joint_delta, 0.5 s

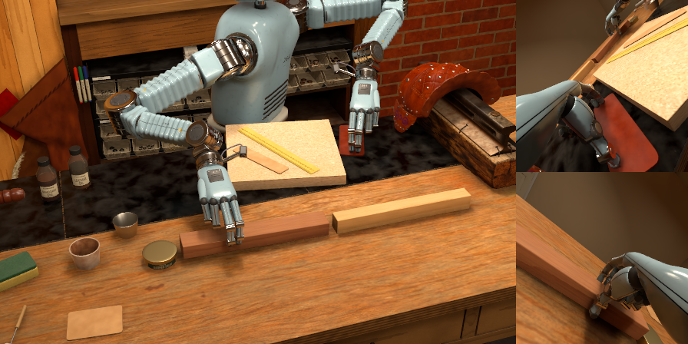R joints -44 61 50 118 32 -54 56, 332 -651 958, 15 -16 -98, 66 -72 21, 51, tips 16 56 128, 26 123 128, 7 123 127, -10 65 57, -22 62 51. L joints 91 58 -85 129 61 -33 35, 407 -80 938, 0 0 -100, -33 95 0, 108, tips 16 -25 127, 26 -154 127, 8 -155 126, -9 -63 72, -21 -61 63. Torso joints 343. Camera 1022 -1709 1927, -42 73 -54, 87 48 -3

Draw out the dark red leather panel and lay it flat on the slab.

R499501502500503500499485t500506500i499495500m500496500r500500500l501500500 L438481566562330295762500t500500499i500501501m498504503r500500500l501500500
